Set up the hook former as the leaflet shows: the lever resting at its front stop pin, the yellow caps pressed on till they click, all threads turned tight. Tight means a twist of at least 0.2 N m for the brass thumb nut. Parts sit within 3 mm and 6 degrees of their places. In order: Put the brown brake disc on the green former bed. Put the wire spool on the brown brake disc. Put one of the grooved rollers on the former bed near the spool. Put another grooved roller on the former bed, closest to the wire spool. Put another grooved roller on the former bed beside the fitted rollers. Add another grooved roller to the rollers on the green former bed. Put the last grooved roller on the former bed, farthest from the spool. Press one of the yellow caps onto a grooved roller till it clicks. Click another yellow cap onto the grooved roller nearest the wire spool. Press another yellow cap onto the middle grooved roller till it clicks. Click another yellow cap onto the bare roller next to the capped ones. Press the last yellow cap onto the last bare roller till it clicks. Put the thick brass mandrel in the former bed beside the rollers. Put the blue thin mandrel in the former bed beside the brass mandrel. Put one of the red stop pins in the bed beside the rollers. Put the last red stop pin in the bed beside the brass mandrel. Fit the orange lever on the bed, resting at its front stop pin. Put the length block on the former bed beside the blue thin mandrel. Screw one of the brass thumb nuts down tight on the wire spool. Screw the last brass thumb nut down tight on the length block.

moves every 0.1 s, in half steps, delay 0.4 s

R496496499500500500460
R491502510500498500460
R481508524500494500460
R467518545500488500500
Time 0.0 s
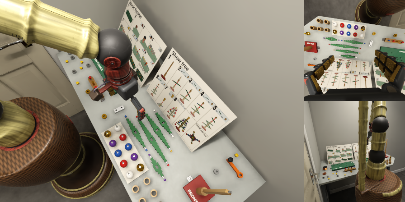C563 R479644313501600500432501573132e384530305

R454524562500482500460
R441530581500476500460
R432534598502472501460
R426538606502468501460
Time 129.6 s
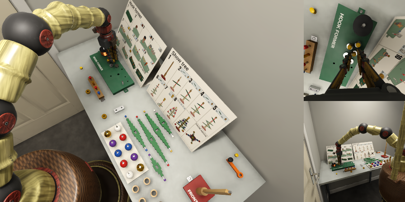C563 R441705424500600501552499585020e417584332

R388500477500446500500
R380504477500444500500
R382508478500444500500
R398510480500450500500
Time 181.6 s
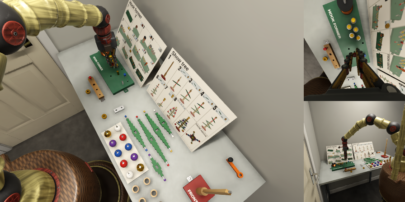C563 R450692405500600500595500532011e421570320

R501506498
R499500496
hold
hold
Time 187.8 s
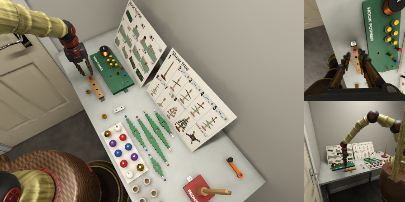C563 R411699392501600501592499540028e402561312

R501522496502498501500
R501532496
R501530496
R501526496
R501520496501500498472
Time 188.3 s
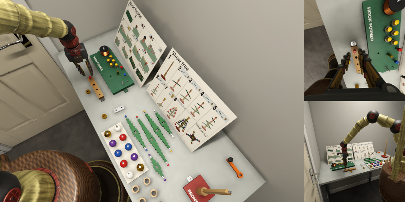C563 R411701392500600500592500540028e402562313

R501512496
R499506498
hold
hold
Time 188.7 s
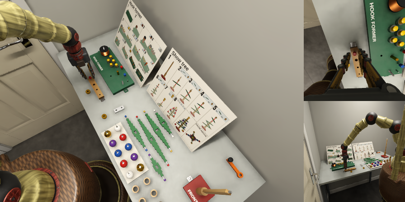C563 R411708391500600501591499541028e402565316

hold
R501498496
hold
hold
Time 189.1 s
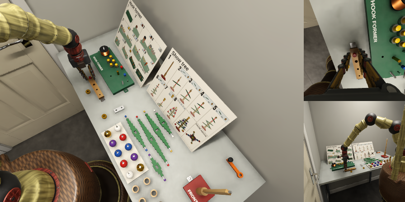C563 R411709391501600501591499541021e402566316

hold
hold
hold
R499490498
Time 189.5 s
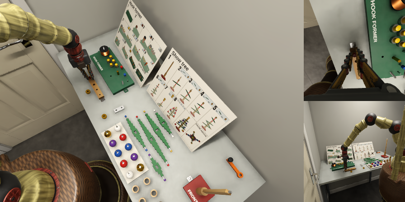C563 R411709391501600501591499541011e402566316

R499482498
R501472498
R503464497
R513458499
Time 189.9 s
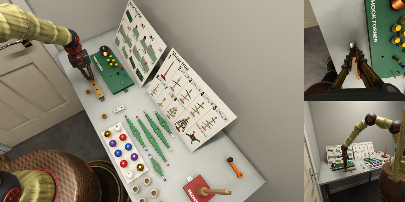C563 R411709391501600501591499541011e402566316

R526458503
R541462509
R555466513
R570480515
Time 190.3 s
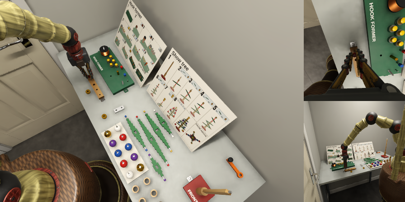C563 R411704391501600501591499541011e402562313

R583492517
R577508515
R565520512
R545528508
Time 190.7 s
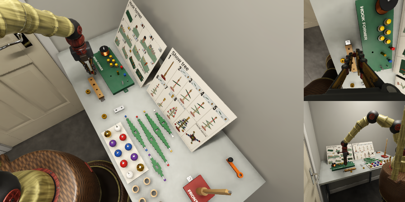C563 R421697394501600501591499541011e408562313

R532526505
R516516500
R507508498502500501500
hold
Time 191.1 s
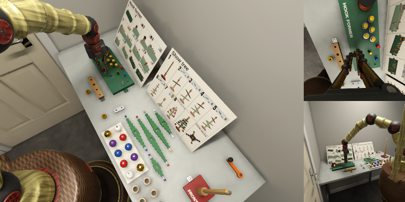C563 R437700397500600500591500541011e415567317

hold
R499496498
hold
hold
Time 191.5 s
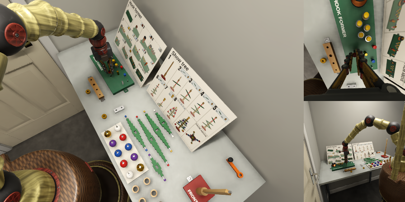C563 R440704398500600501591499541011e417569318

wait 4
R499498498
R499500498
R499502498
R501504498
hold
R503500497
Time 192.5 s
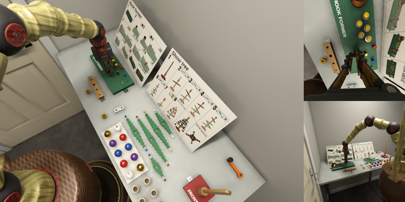C563 R439704398500600501591499541011e416569318

R501498496
R497500497
R497500497
R499500496
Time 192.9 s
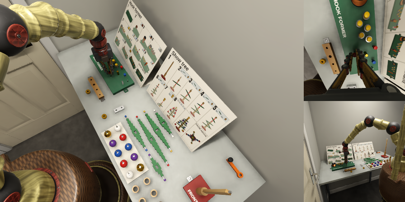C563 R440706398500600501591499541011e417570319

hold
R501502498
R501502498
R501502498
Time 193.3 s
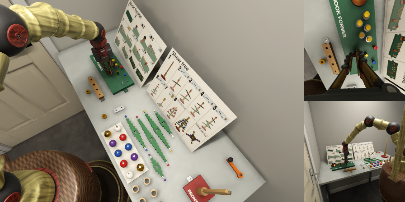C563 R440706398501600501591499541011e417570319

R499504498
R499504498
R499504498
R501504498
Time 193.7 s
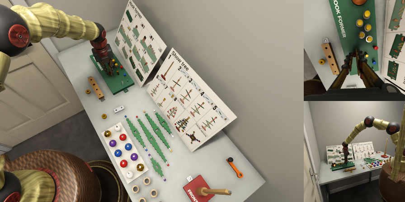C563 R440707398500600501591499541011e417571319

R501502498
hold
hold
R499498498500500500510
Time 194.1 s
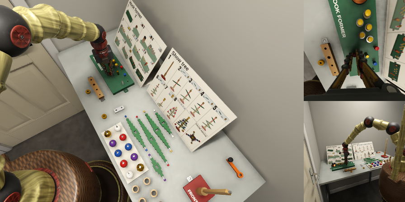C563 R440709398501600501591499541011e417572320

R499498498500500500508
hold
hold
hold
R501496496
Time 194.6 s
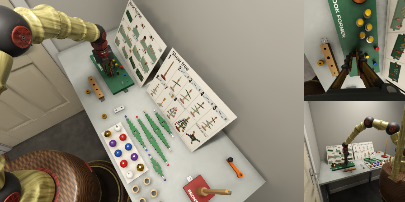C563 R440709398501600501591499541011e417572320

R501488496
R501476496
R505464489502498501519
R515456475500494500500
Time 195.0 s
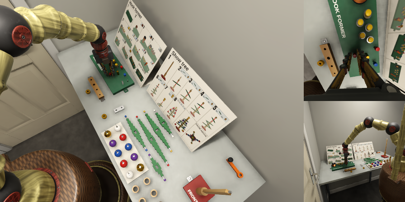C563 R439710398500600501591499541019e417572320

R527456456500488500500
R539456440500482500500
R553460419500478500500
R566462404500474500500
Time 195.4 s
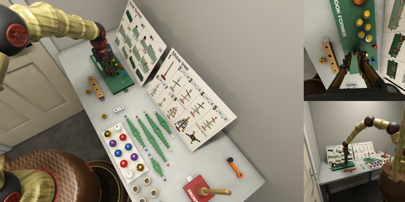C563 R441704396500600501591499543019e417568317

R575466394498470499500
R578466391498468499500
R577468393498468499500
R579470393498470499500
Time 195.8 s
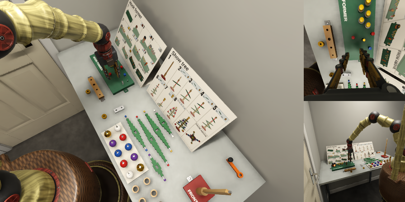C563 R452696380500600502583499556038e421558305

R581472394498470499500
R583474394498468499500
R583474394498468499500
R583476394498468499500
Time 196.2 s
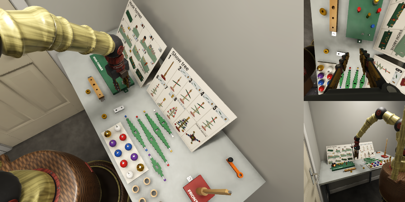C563 R468690358500600502568498573038e426550290

R586478397499470498500
R588480400499470498500
R590480400496468499500
R593482403496468499500
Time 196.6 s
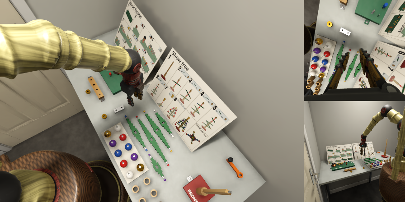C563 R485685336499600502550498587038e431546278

R594484406499470498500
R596486406499470498500
R600488409499468498500
R601494414498468499500
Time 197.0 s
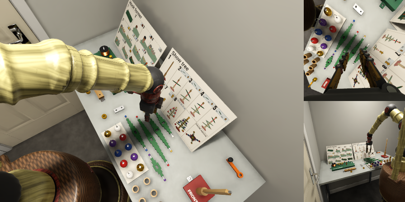C563 R504681316499600502529498596038e437545269

R605498419499468498500
R609502422499470498500
R611506427499470498500
R616512434499468498500
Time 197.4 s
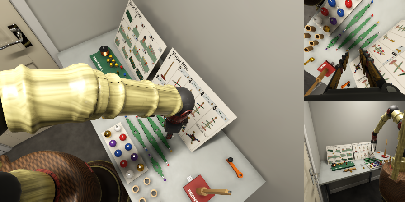C563 R524679297499600502506498600038e447548262

R617520443499468498500
R623528453499470498500
R623536468499470498500
R625544483499470496500
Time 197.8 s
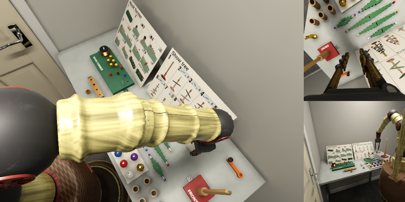C563 R548681281499600502484498599038e462556258

R617546497499472496500
R601546509499476496500
R579544515499480496500
R557540518499484496500
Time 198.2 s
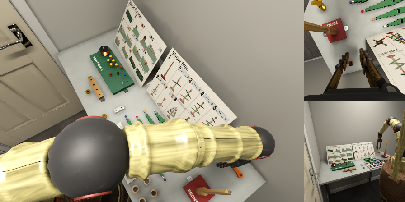C563 R574689274499600501463498593038e481574256

R536530514501490496500
R514518508
R501506502
hold
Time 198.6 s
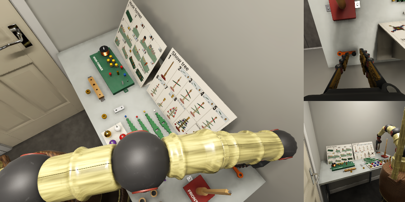C563 R592698276499600501449499586038e494594258

R498498501
hold
hold
hold
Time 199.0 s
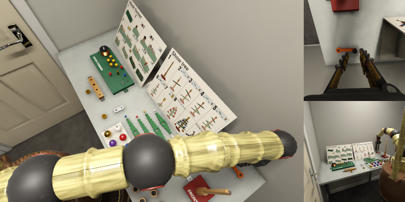C563 R594701277500600501447499585038e496597258

hold
R493496502
R493496502
hold
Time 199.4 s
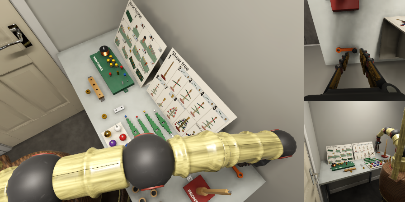C563 R595701277500600501448499585038e496598258

R496494501
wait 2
R496504499
R496518499
R494532498
